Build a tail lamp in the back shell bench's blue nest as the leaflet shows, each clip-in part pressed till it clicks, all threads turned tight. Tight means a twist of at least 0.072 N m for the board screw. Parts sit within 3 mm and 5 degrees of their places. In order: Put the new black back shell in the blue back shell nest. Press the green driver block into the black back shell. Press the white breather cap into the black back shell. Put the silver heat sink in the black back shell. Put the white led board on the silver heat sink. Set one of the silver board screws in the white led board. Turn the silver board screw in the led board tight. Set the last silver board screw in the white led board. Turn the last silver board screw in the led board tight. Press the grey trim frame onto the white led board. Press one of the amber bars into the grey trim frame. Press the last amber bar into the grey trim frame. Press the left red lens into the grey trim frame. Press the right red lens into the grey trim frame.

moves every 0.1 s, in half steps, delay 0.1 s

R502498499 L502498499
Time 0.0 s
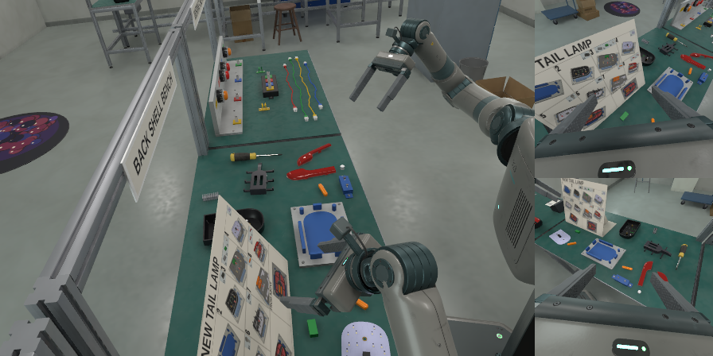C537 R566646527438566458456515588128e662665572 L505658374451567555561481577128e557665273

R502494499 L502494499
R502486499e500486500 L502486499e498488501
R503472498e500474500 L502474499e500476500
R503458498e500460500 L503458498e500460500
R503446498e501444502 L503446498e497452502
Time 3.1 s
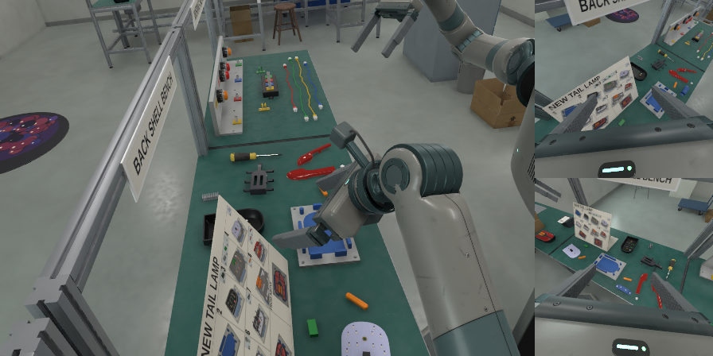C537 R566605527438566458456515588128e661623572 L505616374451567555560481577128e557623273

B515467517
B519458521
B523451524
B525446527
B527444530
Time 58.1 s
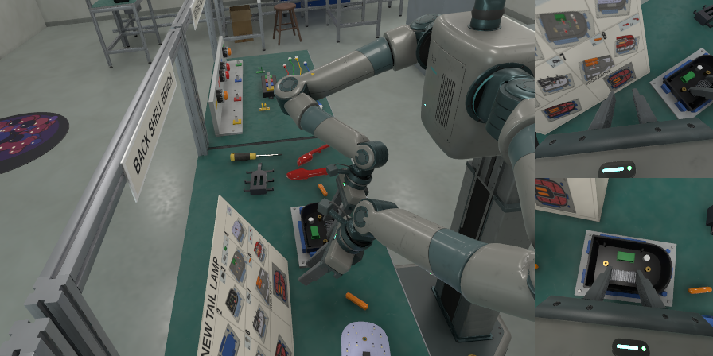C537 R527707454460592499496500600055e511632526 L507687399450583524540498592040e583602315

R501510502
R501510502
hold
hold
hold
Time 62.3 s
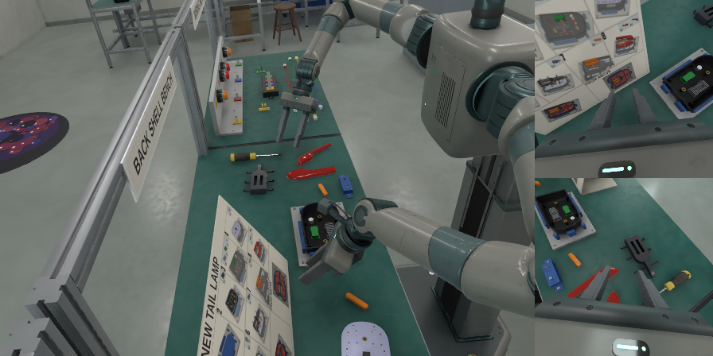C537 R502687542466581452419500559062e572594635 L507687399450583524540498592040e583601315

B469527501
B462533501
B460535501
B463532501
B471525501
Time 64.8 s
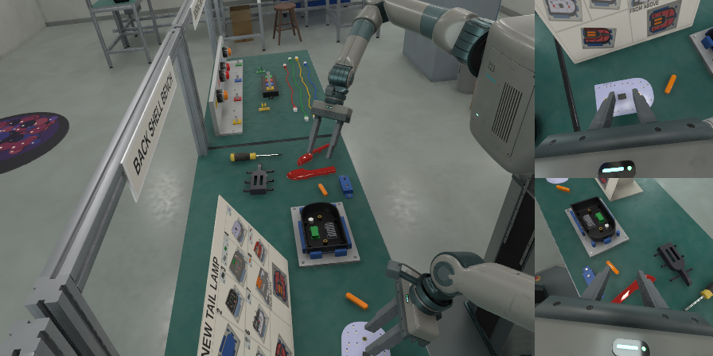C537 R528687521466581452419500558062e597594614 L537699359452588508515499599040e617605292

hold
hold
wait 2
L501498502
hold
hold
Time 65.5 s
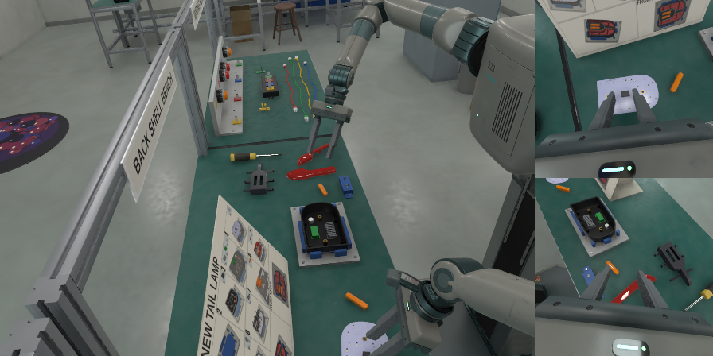C537 R528687521466581452419500558062e597594614 L537701357453588507513500599040e616605292

hold
L492518503
L485538506498498501500
L483546507
L489542505
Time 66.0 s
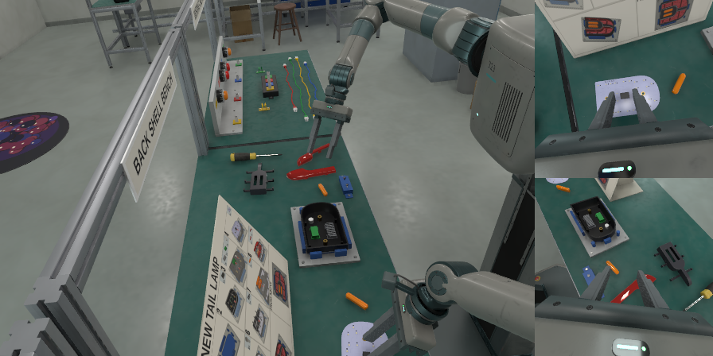C537 R528687521466581452419500558062e597594614 L535705358453588506513500599040e613606293

L497536502e483522507
L503532500e493526505
L503520500e495518503
L502508499
hold
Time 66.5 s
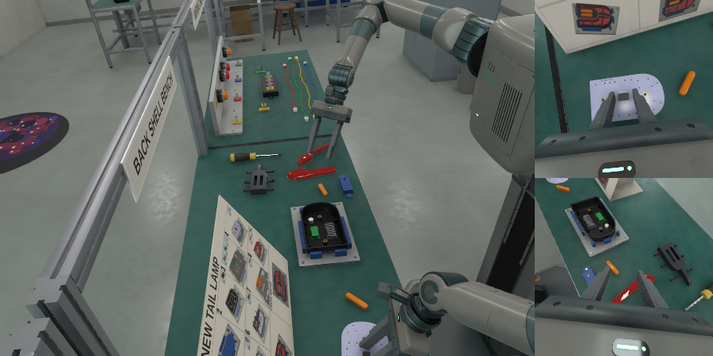C537 R528687521466581452419500558062e597594614 L534712358453588505512500599040e610611295

L502500499500500500460
hold
L503498500
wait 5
L502498499
hold
hold
L498468521
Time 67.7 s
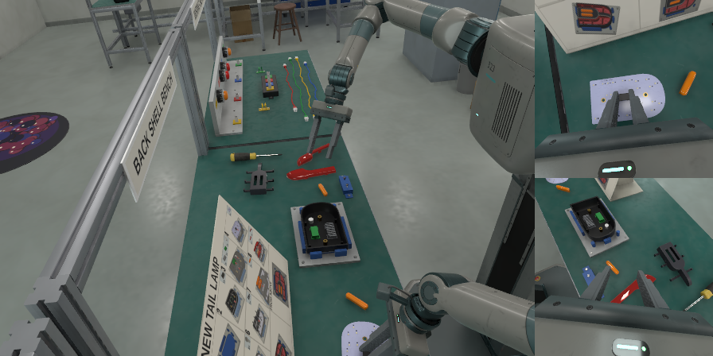C537 R528687521466581452419500558062e597594614 L534712358453588505512500599023e610611295

L494440548500498500500
L488434587500496500500e431490524
L485450618500494500500e388504549
L482462637500494500500e363514569
L481468643500492500500e354518585
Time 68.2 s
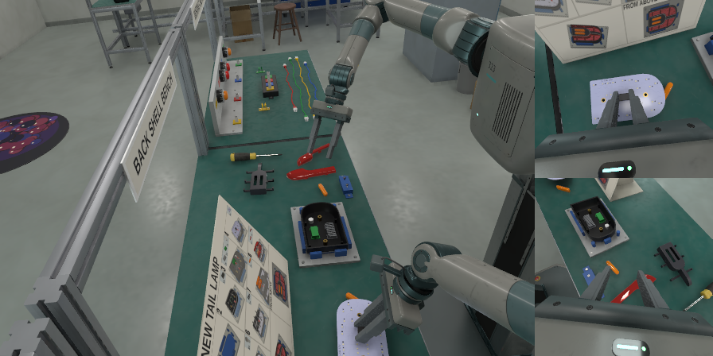C537 R528687521466581452419500558062e597594614 L532703371453588505510500599023e600610299

L482472645500492500500e355518597
L482474645500492500500e358520614
L483478646501494502500e368520625
L483484646501494502500e379524634
L483492646501494502500e391526640
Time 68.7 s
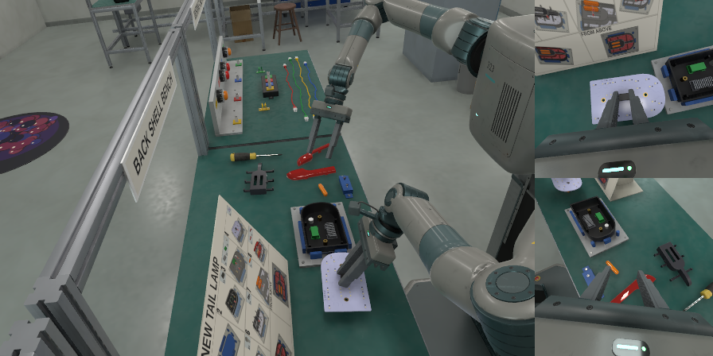C537 R528687521466581452419500558062e597594614 L528697403453588501504501600023e568614321

L482498645500494500500e404528648
L482502645500494500500e416524652
L482504645501492502500e430526651
L482504645501492502500e443526652
L485506635503494500500e460526641
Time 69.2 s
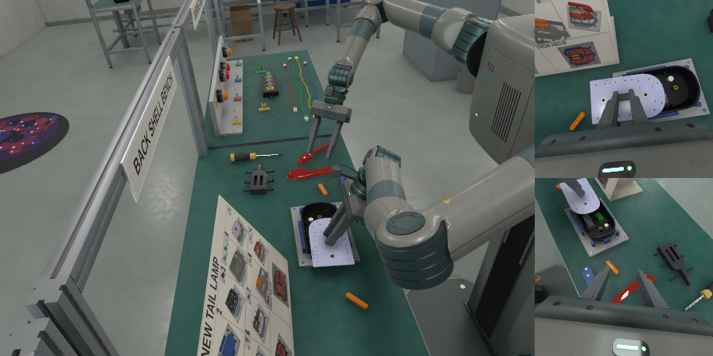C537 R528687521466581452419500558062e597594614 L523697437453588499499501600023e547620355

L490510597503496500500
L496514549
L500512514
L502506499
L502500496500500500500
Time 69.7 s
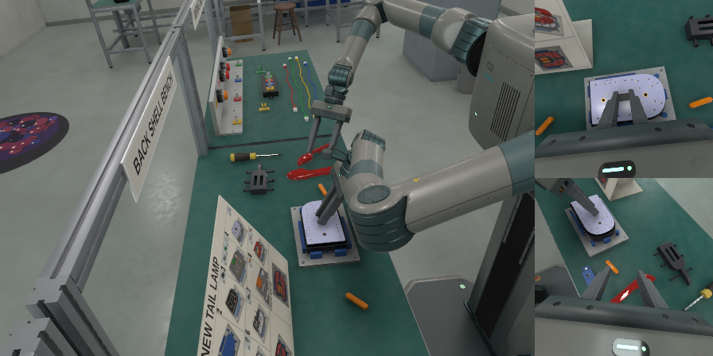C537 R528687521466581452419500558062e597594614 L521700456453588498495500600023e542624375

L502498499
hold
hold
hold
hold
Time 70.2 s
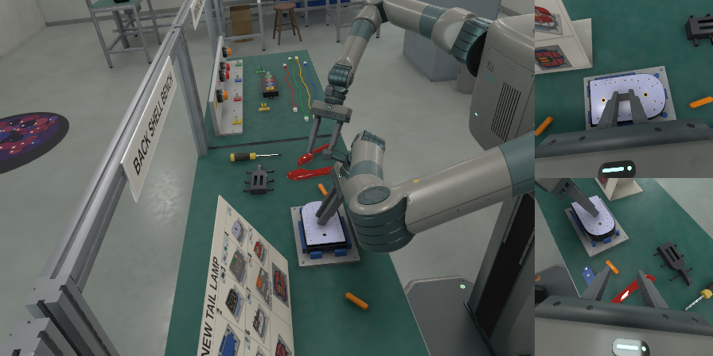C537 R528687521466581452419500558062e597594614 L521700456453588498495500600023e542625375

hold
hold
hold
L502498496
hold
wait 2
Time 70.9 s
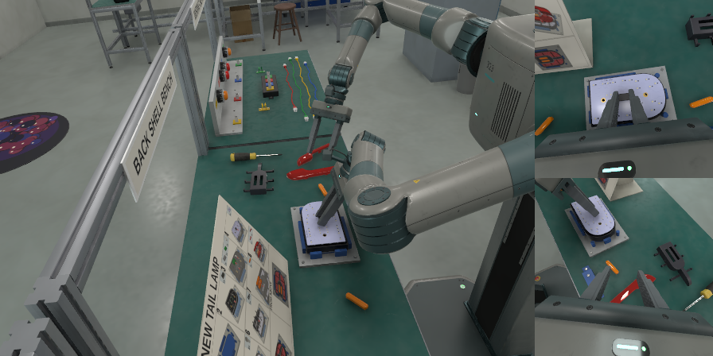C537 R528687521466581452419500558062e597594614 L521700456453588498495500600023e542625375

hold
L503498498
L505500497498498501500
hold
L505500497
L503504498500500500500
L503512498
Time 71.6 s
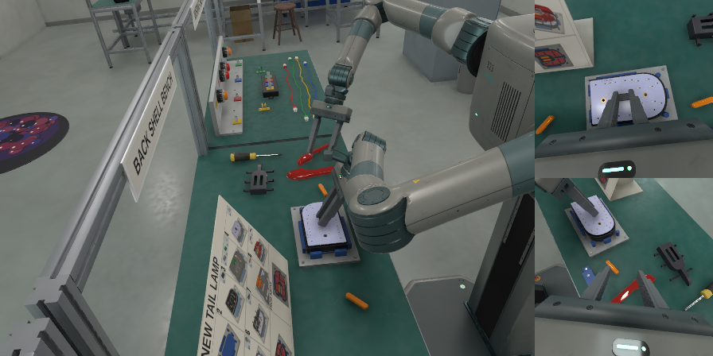C537 R528687521466581452419500558062e597594614 L522700456452588496494501600023e542625375

L502516499
L502518499
L502518499
L503516498
L503510498
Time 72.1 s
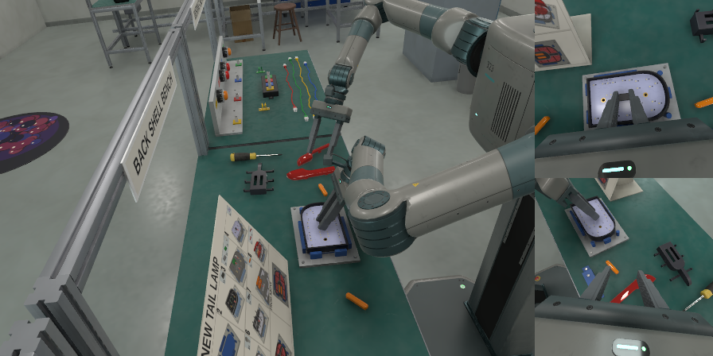C537 R528687521466581452419500558062e597594614 L522704456453588497494501600023e542627376

hold
hold
L502502499500500500510
L502502499500500500507
hold
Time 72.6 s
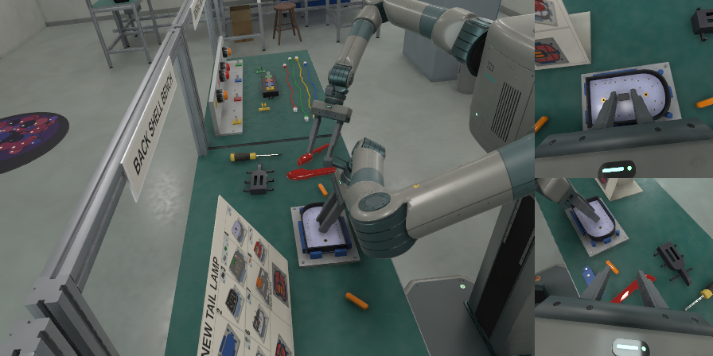C537 R528687521466581452419500558062e597594614 L522706456453588497494501600033e543628375

hold
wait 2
R544510469527488483481e437486469 L503464490500504500500
R585522443555476467462e367480425 L502432479501508502500
R605530426573470461500e317494382 L500422448500518503500
R606538428576470462500e306518353 L502436416501526504500e519434391
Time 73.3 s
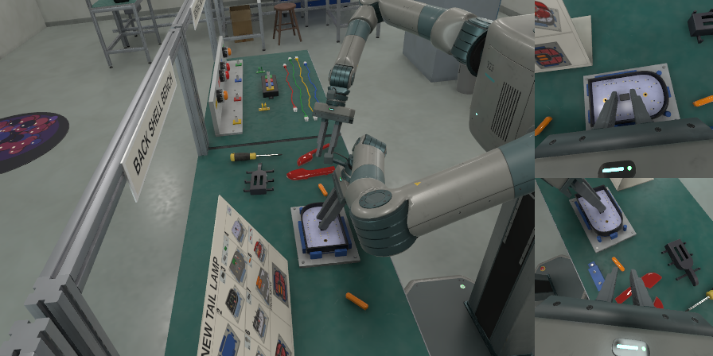C537 R534689517476589462415500553024e587592609 L522700455452588498497501600030e542625373

R587536444563474471500e340532358 L505448392501536504505
R556528465541482481500e397530399 L507452378502542506500
R530518487 L509456369502546506505
R513510498 L510462368502546506500
R507504500502500499500 L510472364502548506500e640454324
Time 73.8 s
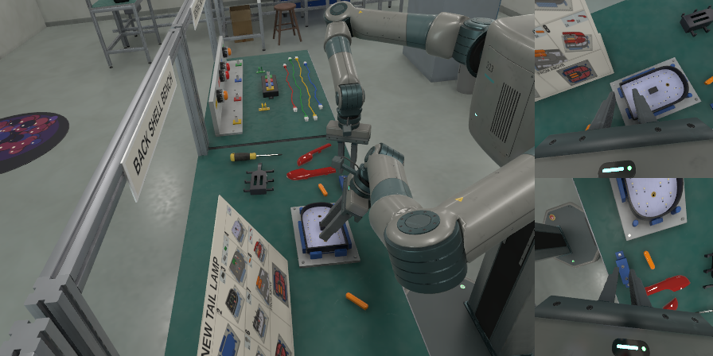C537 R550696506499600499407500538024e557597585 L522688431450586512524500597040e552611341

L508482362502548506500e653452339
L508492362505548507500e659458364
L506500366505546507500e652464389
L509504377503542505500
L509504394503536505500
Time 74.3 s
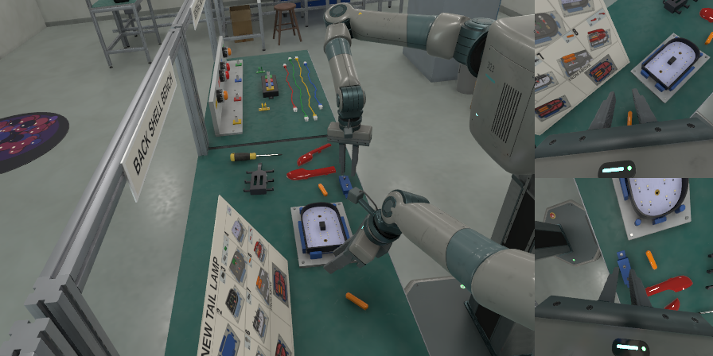C537 R550697506500600500407500538024e556598584 L523685401454583532557500582040e586601306

L506506408502532503500
L505504421502528503500e557470477
L502502447502520503500e529472489
R501498502 L502498474e509486499
hold
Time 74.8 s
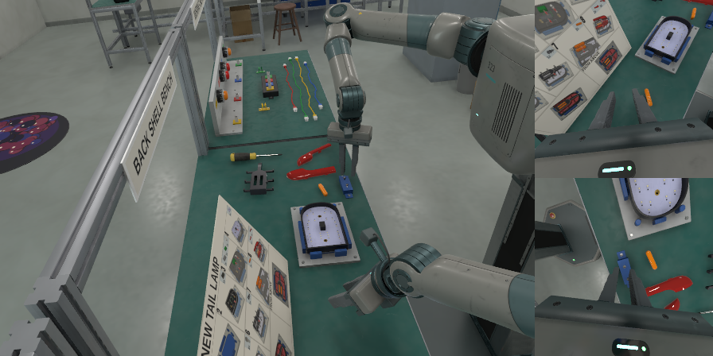C537 R550697506500600500407500538024e556598584 L524687380461581544575500566040e605595296

hold
hold
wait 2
L502498503
L503498505
hold
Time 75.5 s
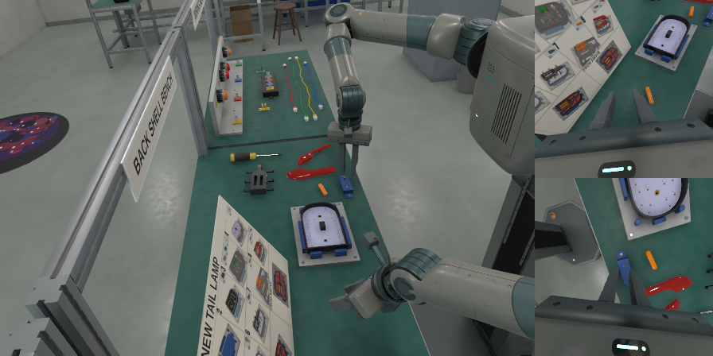C537 R550697506500600500407500538024e556598584 L524686379462581545576500565040e605595296

hold
hold
R501520502
R500540503
R501552504
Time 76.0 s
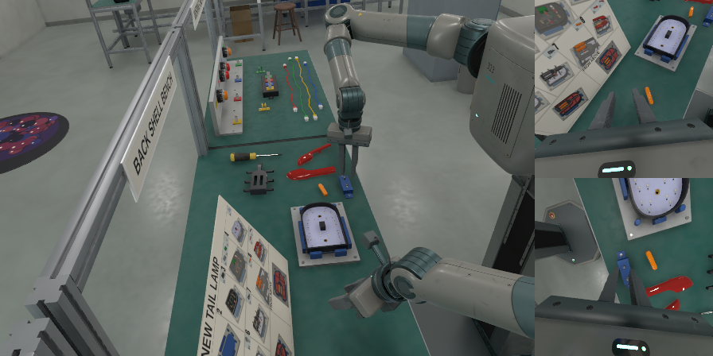C537 R550699506500600500407500538024e556598584 L524686379462581545576500565040e605595296

R500550503
R501542502e494524492
R503534500
R503522500
hold
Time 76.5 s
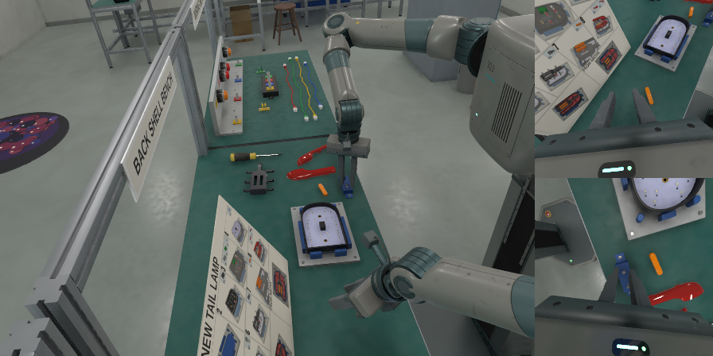C537 R550709506500600500407500538024e555605583 L524686379462581545576500565040e605594296

hold
R501498502498498501476
hold
hold
R503498500500500500500
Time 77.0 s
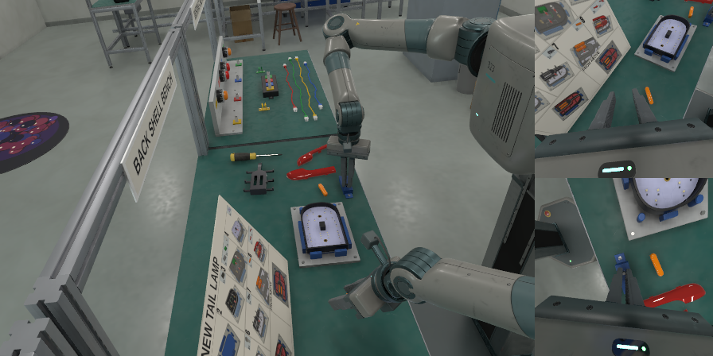C537 R550710506500600500407500537008e556606583 L524687379462581545576500565040e605594296

hold
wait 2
R499464496500496500500
R493430483500486500500
R480418451500458500500e467438457
R469430414500428500500e443440415
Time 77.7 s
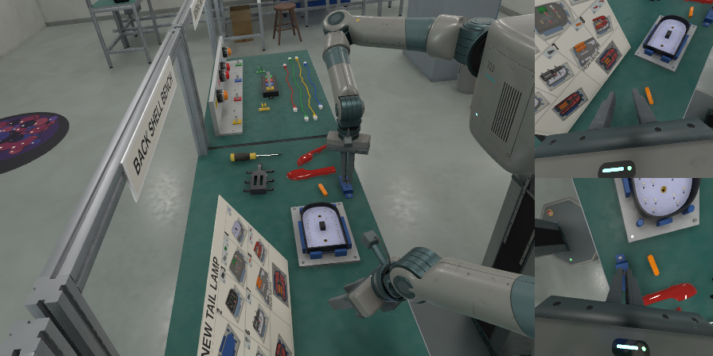C537 R549702504500600500405500532008e555603583 L524686380462581545576500565040e605594296

R458448388500408500500e431448387
R453460377500400500500e434464378 L500500500
R452472375500398500500e440472373
R454480376498396501500
R454490376498396501500
